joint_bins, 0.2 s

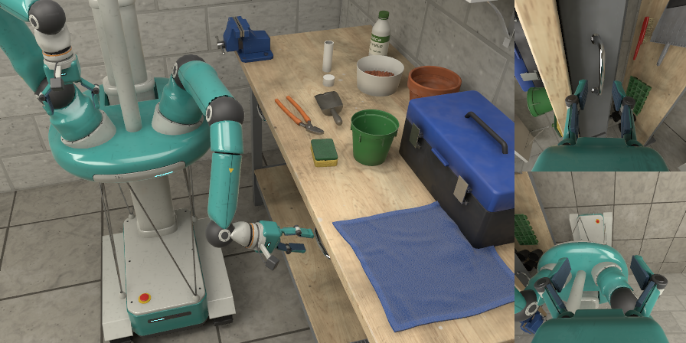R joints -36 -1 113 -16 80 41, 310 -114 393, 0 0 -100, 0 -100 0, 96. L joints 5 74 72 -93 86 56, 579 398 73, 0 93 -37, 1 -37 -93, 42. Torso joints 531. Camera 1413 87 1031, -75 17 -63, 23 97 -1

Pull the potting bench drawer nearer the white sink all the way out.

128 128 128 128 128 128 255 137 131 122 121 123 126 111 128
